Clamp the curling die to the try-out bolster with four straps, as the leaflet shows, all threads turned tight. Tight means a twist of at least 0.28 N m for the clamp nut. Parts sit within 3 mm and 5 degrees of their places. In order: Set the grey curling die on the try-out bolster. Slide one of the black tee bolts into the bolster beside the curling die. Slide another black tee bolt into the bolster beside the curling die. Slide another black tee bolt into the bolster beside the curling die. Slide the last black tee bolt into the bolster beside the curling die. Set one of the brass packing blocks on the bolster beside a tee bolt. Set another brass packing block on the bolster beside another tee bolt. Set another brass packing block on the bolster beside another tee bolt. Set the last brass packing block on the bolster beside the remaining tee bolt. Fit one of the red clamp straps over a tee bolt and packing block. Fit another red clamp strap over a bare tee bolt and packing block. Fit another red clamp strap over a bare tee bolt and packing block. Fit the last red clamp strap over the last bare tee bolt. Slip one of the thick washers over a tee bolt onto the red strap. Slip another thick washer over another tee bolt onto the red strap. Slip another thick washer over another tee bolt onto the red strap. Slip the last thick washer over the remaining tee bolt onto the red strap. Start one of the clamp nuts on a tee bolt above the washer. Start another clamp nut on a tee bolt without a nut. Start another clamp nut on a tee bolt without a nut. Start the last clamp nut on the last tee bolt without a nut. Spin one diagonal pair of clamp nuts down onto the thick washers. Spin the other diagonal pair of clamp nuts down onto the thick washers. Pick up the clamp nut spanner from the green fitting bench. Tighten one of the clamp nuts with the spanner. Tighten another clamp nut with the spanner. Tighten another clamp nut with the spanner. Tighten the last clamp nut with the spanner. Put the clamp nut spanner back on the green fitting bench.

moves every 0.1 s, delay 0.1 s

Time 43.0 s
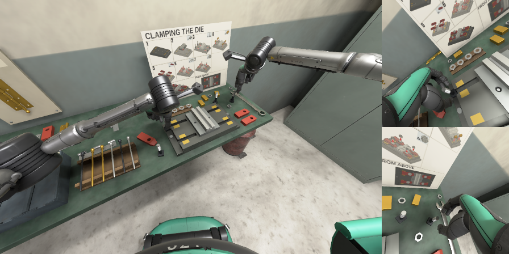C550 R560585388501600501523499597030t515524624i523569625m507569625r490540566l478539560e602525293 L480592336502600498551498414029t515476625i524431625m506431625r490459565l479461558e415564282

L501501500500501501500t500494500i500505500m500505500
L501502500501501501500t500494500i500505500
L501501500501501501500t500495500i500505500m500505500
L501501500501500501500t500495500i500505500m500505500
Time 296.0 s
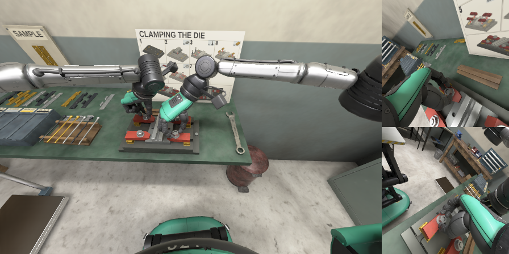C550 R490585319499600501407499463019t515529624i524563625m506563625r490540566l479539560e590530301 L461586341499600500584500446018t515469624i524436625m506436625r490460566l479460559e409525285

R500500500500522500500t500499500i500499500m500499500 L499500500500521500500t500491497i499504498m500503498r500500499e485495489
R500499499500530500500t501510497i499494498m500495498r500500499l500500499e513478491 L500500500500531500500t502480493i498509497m499508496r500500497l500500497
R500499499500535500500t502523492i498489496m499489495r500500497l500500497e508469491 L500499499500536500500t503471487i498513495m499513494
R499499499500536500500t503530488i497485494m499486493l501500497 L499499499501538499500t503468485i498515495m499515494r500500497
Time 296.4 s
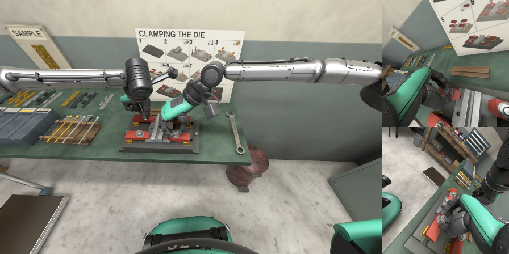C550 R490585319499600501400499497014t515532624i524561625m506561625r490540565l479539559e593525299 L461586341499600499560500420012t516465623i523439624m506438624r490460564l479460557e403523281

R499499499500537500500t503526489r500500497 L498499500501539499500t503466482i498517493m499517492r500500497l501500498
R499500499500538499500t503524490i498487495m500486494r500500497l501501497 L498499500500541500500t502468483l501499498
R499500499500538500500t502522492i498488496e495504504 L498499500500543500500t500469484i498517493m500517492r500500497l500499498e478503473
R499499500500539500500t502519492i498489496m500488495r500500497 L498499500500544499500t497474487i498515494m502515493r500500497l500500498
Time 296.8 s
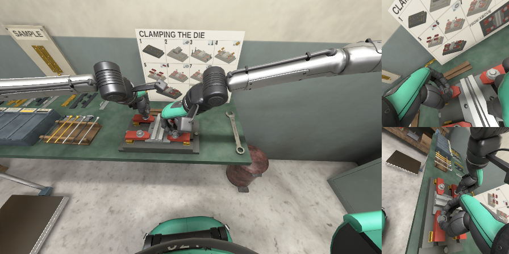C550 R490585319500600501412500548011t515534623i524560625m506561625r490540561l479540555e593514297 L461586341499600500507500400006t521461622i524440624m504439624r490460561l479460555e392525271

R500499501500541500500t502517494i498492497m499490496r500500497l500500498 L498499501500545499500t494479491i497512496m502512495l500500498
R499499500500541500500t501512496i499495498m499493497l500500498 L498499501500546499500t492486494i497505499m502510496r500499497l500499498
R499499500500541500500t501509497i500496499m499494498r500501498l500500498e468495512 L498499502501545499500t491489496i498502500m500509497l500499498
R499500500500541500500t501508498i500496499l500501498 L498499503501543499500t491492497i499500500m501508497
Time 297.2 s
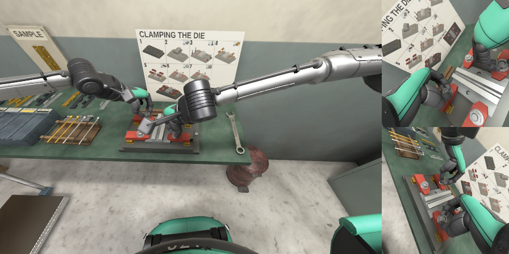C550 R490586319499600501452499588012t515533624i523559625m506562625r491540558l479540553e587517300 L461586341499600499445499417005t520461622i523444624m505437625r490459557l479459552e387526263

R499500501500544499500r499501499 L498499503501544499500t491497498i500498500m501506497r499499499l500499499e504515508
R498500500500548499500t501510497m500492497r499501499l500501499e452497511 L498500503500547499500t493499499i500497501m501505498
R498500500499552499500t501510497m500493497l500501499e449498508 L499500503500551499500t495500500i500497501m500504499r499498500
R498499500499555499500t501509497i499497499r500501499 L500499503500554500500t497494498i499500500m500507497l500500501
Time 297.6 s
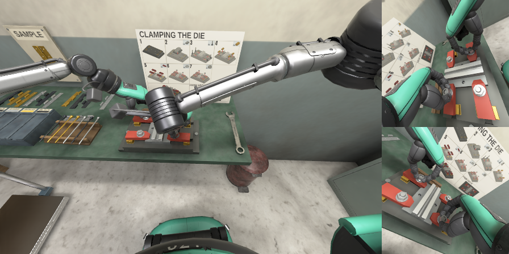C550 R490586319499600502515499599012t515533624i524559625m506561625r490541557l478541551e571515305 L461586341499600500405499468011t516465623i524441625m507437625r490458556l478458551e388531266

R499500499499557499500e453508503 L501499502500555500500t498486495i499505498m499509496
R499500498499558499500e452493496 L502499502499556499500t498485494i499507497
R499499498499548499500t501510497r500501499e462483492 L502499501499546499500t498483494i499507497m499510496l501500500
R498499498499526500500t501512496i499495498m499491496 L503498501499525499500t499481493i499508498m500511496r500500499
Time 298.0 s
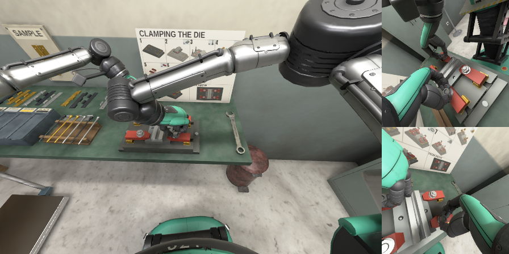C550 R490585320500600502582499558012t515533623i524560625m506562625r490542556l478542551e552515305 L460586341501600500410501544011t516466623i523441624m506438624r489457557l478458552e401535279

R499499498499509500500t501513496i499494498m499490496 L503498500500508500500t499479492i499508497m500511495
Ll500500499
Rt501513496i499493498m500489496 Lt498480493i498507498m499510496
Lt498482493i499505498m499509496
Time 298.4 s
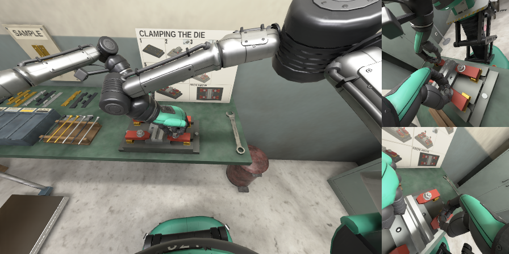C550 R490585320501600502589498545012t515534623i524559625m506562625r490543556l478542550e547512304 L460586341501600500417501556010t516466623i524442624m506439624r490457556l478458551e406535283

R499499498498489500500t501507498i499496499m500494498 L503499500499490500500t499490497i499503499m500505498
R500499498498467501500t500501500i499500500m500499500 L502499500499469500500t500499500i500501500m500501500
R500499498499450501500t500499500i500501500m500501500e530483498 L502499500500452500500t500501500i500499500m500499500e465497469
R501499498499443500500t499498500i500502500m500502500 L501499500500445500500t500501500i500499500m500499500
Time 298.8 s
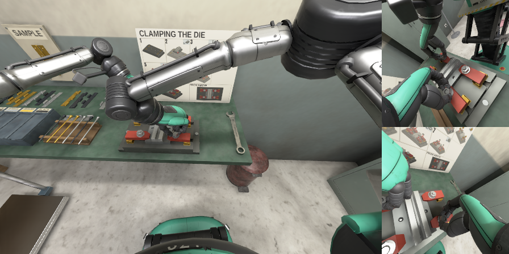C550 R489585319500600501572499570013t516533624i524560625m506562626r490543556l478542550e550511304 L461586341500600499405500530012t516467624i524441625m506438625r490457556l478458551e402535280

R501499498500444500500t499498500i500503500m500502500e542487495 L501499499500445499500t500501499i500498499m500498499
R501500499500447500500t499498500i500503500m500503500 L501499500500448499500t500502499i500498499m500498499
R501500500500451500500t499497499i500503499m500503499e545498493 L501499500500451499500t500503500i500497500m500497500
R501500500500455500500t500498500i500502500 L501499500501454499500i500497500
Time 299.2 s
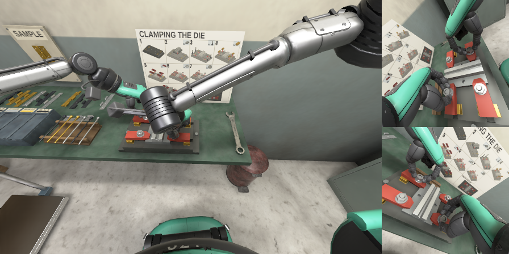C550 R489585319500600501500499600019t515530624i524563625m506566626r490543556l478542550e566506303 L461586341500600499411499455018t515470623i524438624m506435624r490457556l478458551e389532267

R501500500499458500500i500503500r500499502l500499501e539503491 L501499499501457499500i500499500m500499500e494487490
R501500500499459500500t500498501r500498506l500499503 L501500499500456500500t501500500m500501500e499495498
R501500501500459501500r500499504l501498506 L500500500499454500500t501500500i500499501m500501500r500501502l501501502e503508506
R501500501499460501500r500499503l501499504 L500500500500453500500t500501500i500498501m500500501r501503503l500501503
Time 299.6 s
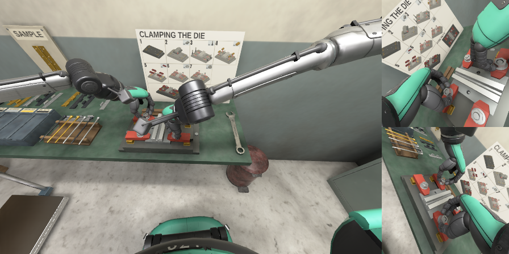C550 R490586319501600501442500582024t515528624i524566625m506567625r490541559l478541552e583506299 L461586341500600500455500411021t515471624i524437624m506434624r490457556l478458551e386528262

R501500502499463500500t500499500i500501500r500499505e515498492 L500500501500455501500i500497501m500499501r500502506l501502506
R500499502500465501500l500500502e507494494 L500498502500458501500t499502500r500501504
R500499502500472501500r500500504 L500499500500467501500r500501503l500500503
R500500501500486501500 L500501500500482501500r500500502l500500502
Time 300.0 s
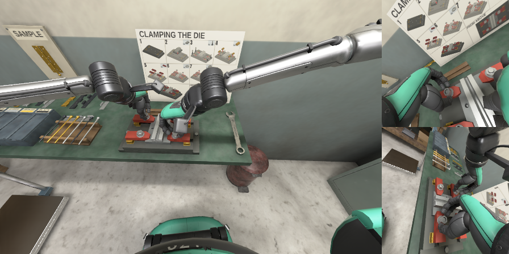C550 R490585319500600501409500541025t515527624i524567625m506567625r490540564l479540557e590506296 L461586341500600501515500401024t515473624i524434625m506433625r490460562l479460556e391530269

R500500501l500500502 Lm500499500r500500502
Rr500500501 L499500500t500500501r500500502
Lr500500502l500500501
L500499499500500500500i500499500r500500502
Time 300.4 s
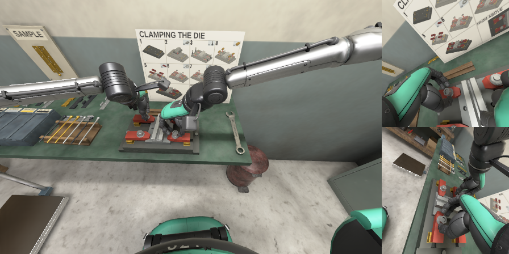C550 R490586319499600501406499534025t515527624i524567625m506567625r490540566l478540559e591507296 L461586341499600500525501403025t515474624i524434625m506433625r490460564l478460558e393530272

R500500500500498500500t500502500m501499500l501499501 L500499500500498500500t500498500i500501500m500503500l501501502
R500500500500487500500t500504500i500497500m501496500e504514503 L500500500500487500500t500494500i500504500m500505500l501501501
R500500500500475500500t500504500e510535506 L501500500500473500500m500505500
R501500501500467500500t500504500i500497500m500496500e509550509 L501500500499465500500i500504500m500504500
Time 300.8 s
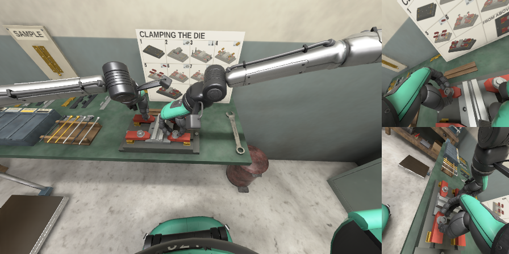C550 R490585319500600501403499523021t515529624i524566625m507565625r490540566l479539560e592509296 L461586341500600501537501407019t515470625i524436625m506436626r490460566l479461560e395530274

R501500502500460500500t500499500i500497500m500497500e499558511 L501500501499459500500t501493498i499503499m500504498
R501500501500454500500i500497501 L501501500499454500500t502484494i499507498m500508496r500499498l500500498e535501527
R500500500499478500500t500506499i499499500e492523506 L500500500500478500500t502480492i499508497m499511495r500500497e518494513
R499500500500516500500t502521494i498493498m499492497r500500497l500501498 L499500499500516501500t502482494l501500497
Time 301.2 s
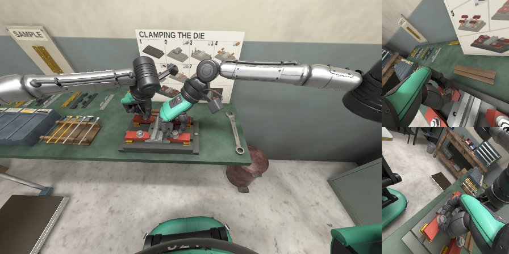C550 R489585319499600501405500468018t515529624i524562625m507561625r490540566l479539560e591530300 L461586341500600500582500442012t516465624i524439625m507437625r490460565l479461558e406530283

R500500499501540500500t504533486i498486494m499486493l500500497 L499499498500540500500t501486495i499506498m499510496r500500497
R500498497501544500500t504531486i498484494m499486493r500500497l501500497e514474490 L499499498500545500500t499487496i499504499m500508497r500500497l501499498
R499498498500542500500t504525490i498486495m499489495r500500497l501500497 L499499499501545500500t499485494i499505498m500509496r500500497l500500498
R499499498500542500500t505521492i498488496m499491496r500500497e499491499 L499499500501547500500t499483494i498506498m500510496r500500497l500500498
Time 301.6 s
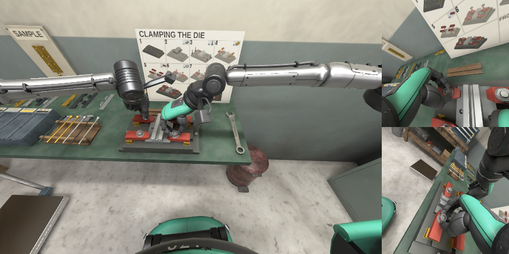C550 R490586320500600501402500519009t513535623i524561625m506559624r490540563l479539557e595526298 L461586341499600499542500409011t517465624i524440624m506438625r490460561l479460556e398529277

R499499498500543500500t505517494i498492498m500493498r500500497l500500498 L499500499500550499500t498485494l500500498
R499499499501543500500t504513496i498494498m500496499r500500497l500500498 L499499499500550499500t498485495i499506498r500499497l500499498
R498498499501542500500t503509497i498496498m500497499l500500498 L499499500501548499500
R498499499501541500500t502505499i499497499m500499500r500501497l500501498 L499499501501547499500
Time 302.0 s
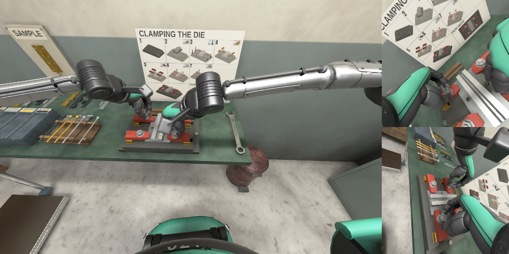C550 R490586319500600500430500572011t514535624i524562625m506559624r491540560l479539554e593523299 L461586341499600499474499403010t517465624i523440624m506438625r490460558l479460553e388530265

R498499500501541500500t502504499i500497499 L499499501501546499500t497486495m500509497r499499499l500499498
R498499500501542499500t502505499i500495499l500501499e461496514 L499499501501545499500t497487495i499505499e502503503
R498499499500545499500t503507498m500498499r499501499l500501499e455493513 L500500501500546499500i499504499m500508497r500499499
R498499499500547499500t503507498i499496499e451492510 L500500501500547499500t497488496r500498499
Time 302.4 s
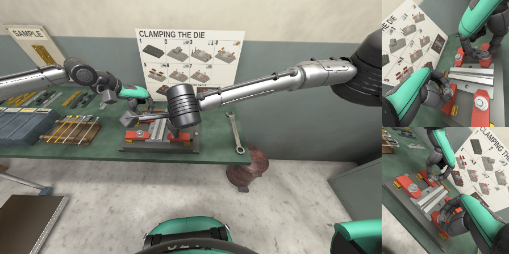C550 R490586319500600500483500599012t514533624i524562625m506559625r491541557l479540552e581523304 L461586341499600500420499440011t516465624i524440624m506438625r490459557l478459551e386532263

R498500500501550499500t503506498i499497499m500499499r499502499e450495508 L500500501500550499500t497489497i499503499m500507497
R498499500501554499500e449493504 L500500501500553499500t497490497
R498499500500557499500r500501500e448483498 L501500501500555500500i500502500
R498499500500558499500t503510497i499495498m500497499e452473492 L501500501500556500500t497491497i500501500m501506498
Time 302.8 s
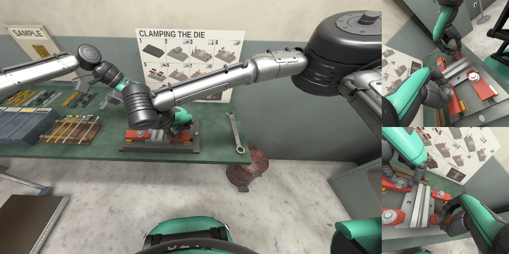C550 R490586319500600500554500584012t514533624i524562625m506560624r490542556l478541551e561520307 L461586341501600499400501509011t515466624i523440624m506438625r490457556l478459551e394535273

R499498500501546500500t504515496i499492498m500494498e462474490 L502500501500544500500t497492497m501505498
R499498501501523500500t504516495i499491497l500501500 L502499500499523500500t497493498i500500499
R499498501500507500500m500493497r500501499 Lt497494498m500504499
Rt504512496i498493498m500494498 L501500500m499504498
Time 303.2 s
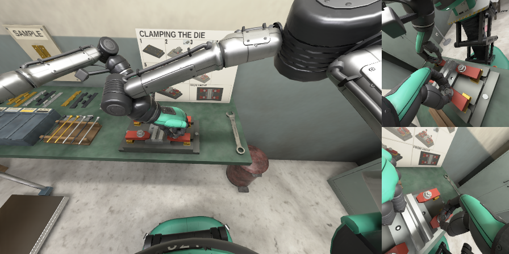C550 R490586319500600501589500546011t514535624i524562625m506560625r490543557l478542551e547512304 L461586341501600499417502556013t515467624i524440624m507438625r490457556l478459551e406536284

Rt504510497i498494498m500495498 Lt497490497i499502500m499505498
R499498501500487500500t502505499i499497499m500498499 L501500500501488501500t499495499i500501500m500503499
R500498501500465500500t499500500i501499500m499500500r500499500 L501500500501466501500t501500500i501500500m501500500
R500498501500448500500t499499500i501500500m500501500e528483497 L500500500500450501500t500501500i500499500m501499500
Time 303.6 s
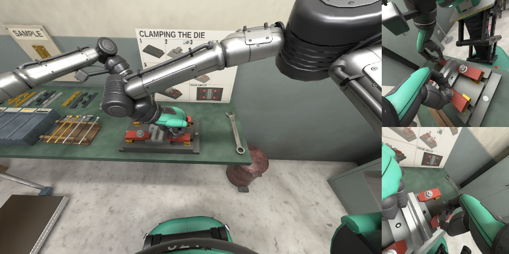C550 R490586319500600500583500556012t515534624i523563625m507560625r490543556l478542551e548512304 L461586341500600499411501546013t515468624i524440624m507438626r490457556l478459551e405536283

R499499500500442500500t499499500i501501500m500502500 L499500500500445500500t500501500i500498500m500498500
R499499500500444500500t500499500i500502500m501502500 L499500500500446499500t500502500i500497500m500498500e469490465
R500499500500448500500t500498500i500503500m500503500 L500500500501448499500t500502500i500497500m500497500
R500499500500451500500t500496500i500503500m500504500e544495492 L500499499501451500500t500503500i500497500m500497500
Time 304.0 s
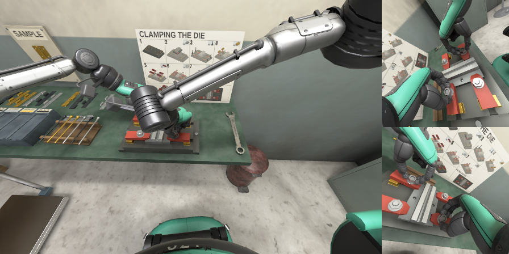C550 R490586319501600500517500599017t514532624i524565625m506563625r490542556l478542551e562506303 L461587341500600499405500470018t515470625i524437624m507436626r490457556l478459551e391535270

R501500499500455500500t500496499i500501500m500503499 L501500498500454500500i500499500
R501500499500457501500r500499502l500499501 L501499499500455500500t500502500m500498500r500501502l500501501
R501500501500458501500t501498500m500501500r500499504l500498503e538504490 L501499500500454500500i500499501r500501504l500501503e499499499
R502501501500458501500i499501500m500501501l501498505 L501500500500453500500i500498501m499500500l501502506e504510506
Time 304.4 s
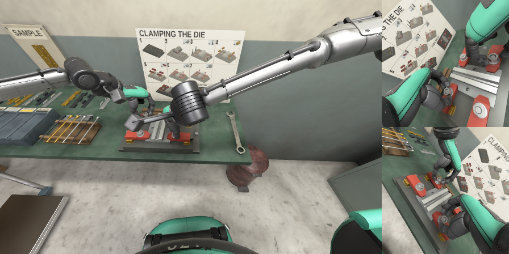C550 R490585319501600501453500588023t514528623i524566625m506566624r490542557l478541552e580506300 L461586341499600500444499417023t514473624i524435624m507433626r490458557l478459551e386530262

R502500501500460500500t501499501r500499506l500499504 L500500500501453500500t501501500r500501506
R501500501499463500500r500499505l500500502 L500499501501456500500l500500503
R500501501499465500500r500499505l500500502 L500500501500459500500r500501505l500500503
R500500502500475501500r500500502 L500500500500470501500i500499500r500501503l500500502
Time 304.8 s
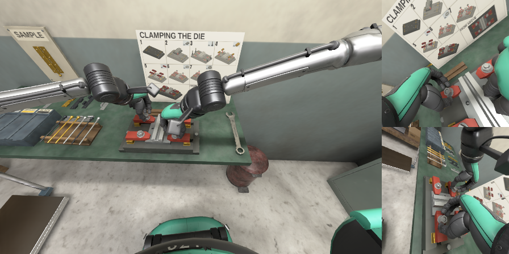C550 R490586319501600501413500549026t515526624i523567625m506567625r490540564l478540556e589507297 L461586341501600501505501400025t515474624i524434625m506433626r490459563l478461557e389534267

R500499501500488501500r500500501l501500502 L500500500500485501500r500500502
Lr500500501l501500501
L499500499
Rl500500501
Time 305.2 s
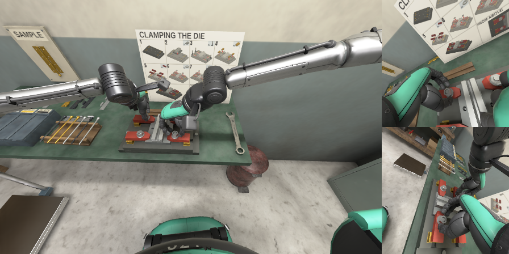C550 R490586319500600501406499534026t515526624i523567625m506567625r490540566l479540558e591509296 L461586341500600501525501403026t515474624i524433625m506433626r490460566l479461559e393534272

hold
Rl500499501
R501501500
hold
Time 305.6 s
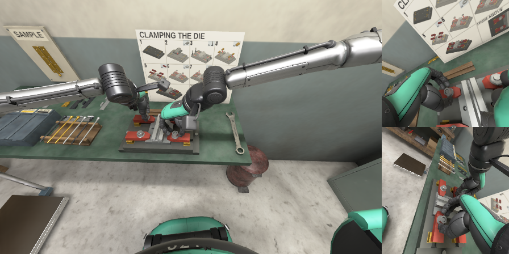C550 R490586319500600501406500534026t515526624i523567625m506567625r490540566l478539559e591509296 L461587341500600501525501403026t515474624i524433625m506433626r490460566l479461559e393534272

hold
R500499500500498500500t500501500m500499500 L500500500499497500500t500499500m500501500
R500499500500486500500t500506500i500495500m500495500e506514502 L500500500499485500500t500495500i500505500m500506500
R500500501500474500500m500495500e508535506 L501500500500473500500e518498519
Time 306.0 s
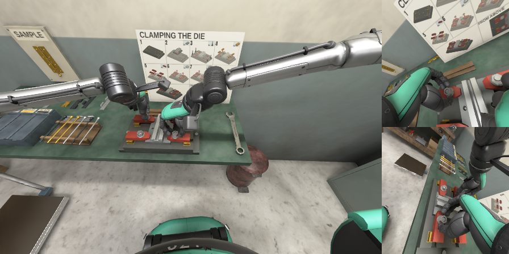C550 R490586319500600501405500531025t515527624i523567625m506567625r490540566l478539560e592510296 L461587341500600500529500404025t515473624i524433625m506433626r490460566l479461559e393534272

R501501501500467500500t500505500i500495500m500495500e505548509 L502500501500465500500t500495500i500505500
R501500501500459500500t500504499i500499499m500499499e496556511 L501499501500458500500t500497499i499501500m500502499
R500500501500454501500t501511496i500496498m500496497r500500498l501501498 L501500500499454500500t501490496i499504498m500505497r500500498l500500498e534497527
R500500500500481501500t502517494i499493498m499493497r500500497 L500499500500482501500t502483494i498507497m500508496r500500497
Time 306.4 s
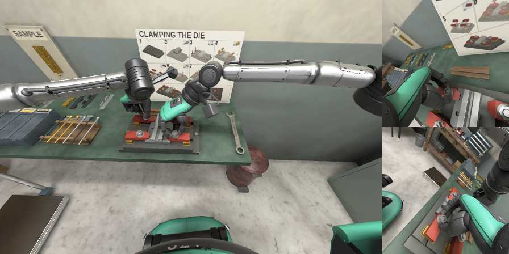C550 R490585319500600501402500480015t515532624i523563625m506562625r490540566l478539560e593527299 L461586341501600500574500432015t515468624i524437625m506439625r490460566l479461559e402534281

R499500500501520500500t502518493i499491497m499492497l501500497 L499499500500520501500t503482494i499509497m500508496l500500497e487489490
R500499498501541499500t502525489i498486495m499490496r500500497l500500498 L499498498500542500500t504476491i498512496m499511495r500500497
R500499498501544500500r500500497l500500498 L500498498501545500500t504473488i498513495m499512494r500500497l501499498
R500499499500542501500t504524490i497486495m500491496l500500498e507485494 L500499500501545500500t503475490i498515495m499512495r500500497l501499498
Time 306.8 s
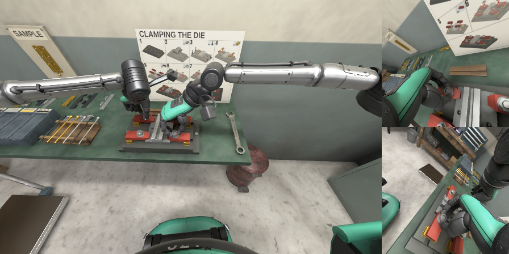C550 R490586320501600501400500505010t514535623i524562625m505559624r490540562l479539556e594527299 L461586341500600499554500416010t516465623i524438625m506441624r490460562l479461556e401531280

R500500499500542500500t505522491r500500497l501501498e501498499 L500499501500547499500t502478491i498515495m500510496r500500497l501499498
R500500499500543500500t505519493i497488496m500493497l501501498 L500499500500549499500t502481493i498513496m500508497l500500498
R499499499501544500500t504516494i498490497m500494498r500501497l500501498 L500499500501549499500t501484494i498509497m500506498r500499497l500500498
R499499499501543500500t504515495i499491497m500495498l500500498 L500499500501549500500t501488496i499507498m500504498l500500498
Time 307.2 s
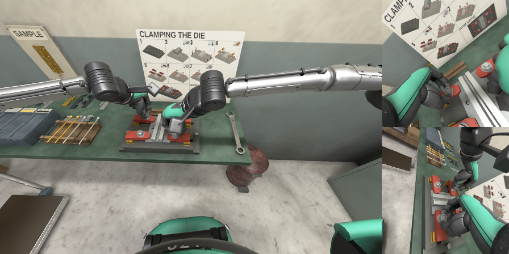C550 R490586319500600500421500562010t514535623i523562625m505559624r490540559l479540554e595525298 L461587341500600499488499401010t516465623i524438625m505442624r490460559l479460553e389532267

R499499500501542500500t503513496i499490497m500496499l500500498 L500499500500548500500t500492498i499505499m501502499r500499498
R499499500501542500500t503512496m500497499r499501499l500501498e464496514 L500499500500546499500t500494498m501502499r499499498l500499499
R499500500501543499500t503512496i498492497 L500499500500545499500t500495499i499505499m501502500
R499499500501546499500t503511497i498493498m501498499r500501499e453495513 L500500500501546500500t500495499m500501500r499499499
